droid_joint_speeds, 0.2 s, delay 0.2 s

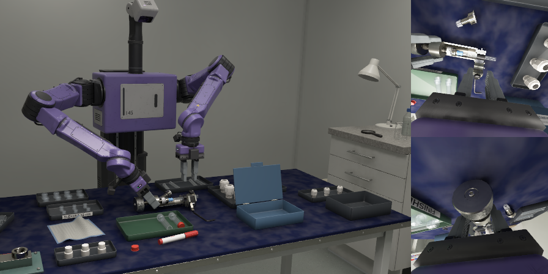R joints 88 50 61 101 -49 -40 -46, 469 -106 32, 0 62 -79, -99 10 8, 46. L joints 118 6 45 88 -37 -64 70, 503 25 116, 0 0 -100, 11 99 0, 30. Torso joints 733. Base. Camera 1860 -752 581, -83 52 -20, 52 85 4

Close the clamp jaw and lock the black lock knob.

[0.18, 0.06, -0.25, 0.30, -0.67, 0.49, 0.18, 0.62, 0.00, 0.00, 0.00, 0.00, 0.00, 0.00, 0.00, 0.69, 0.000, 0.000, 0.000, 0.00]
